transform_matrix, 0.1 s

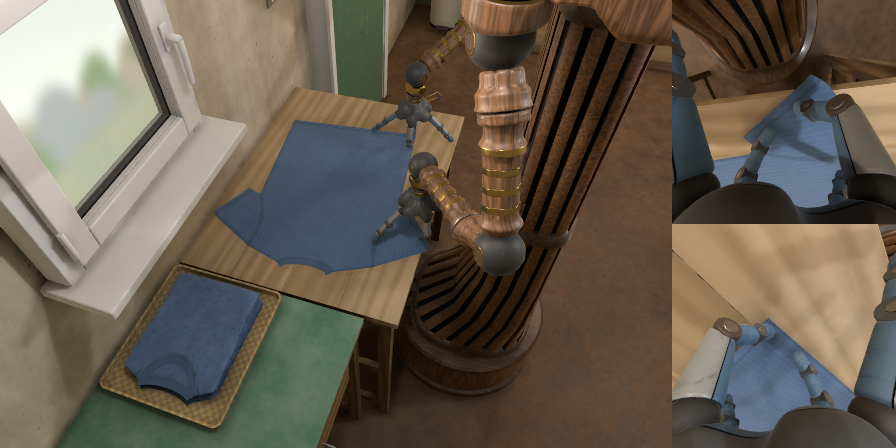R 332 -326 806, 0 0 -100, -5 100 0, 45, tips 0 -32 179, 146 0 157, 0 32 179, -146 0 157. L 219 104 807, 0 0 -100, -58 81 0, 44, tips 0 32 179, 146 0 157, 0 -32 179, -146 0 158. Base. Camera 74 1173 2135, 24 -59 -77, -95 -31 -6
right matrix: -0.999 -0.054 0.003 0.332 -0.054 0.999 0.001 -0.326 -0.003 0.001 -1.000 0.806; gripper: 0.045; thumb: 0.000 -0.032 0.179; index: 0.146 0.000 0.157; middle: 0.000 0.032 0.179; ring: -0.146 0.000 0.157
left matrix: -0.813 -0.583 -0.002 0.219 -0.583 0.813 0.003 0.104 0.000 0.003 -1.000 0.807; gripper: 0.044; thumb: 0.000 0.032 0.179; index: 0.146 0.000 0.157; middle: 0.000 -0.032 0.179; ring: -0.146 0.000 0.158
base: 0.000 0.000 0.000

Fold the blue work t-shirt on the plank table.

right matrix: -0.999 -0.054 0.004 0.332 -0.054 0.999 0.001 -0.325 -0.004 0.001 -1.000 0.801; index: 0.147 0.000 0.156; ring: -0.146 0.000 0.158
left matrix: -0.813 -0.583 -0.002 0.219 -0.583 0.813 0.001 0.104 0.001 0.002 -1.000 0.802; gripper: 0.045; thumb: 0.000 0.033 0.179
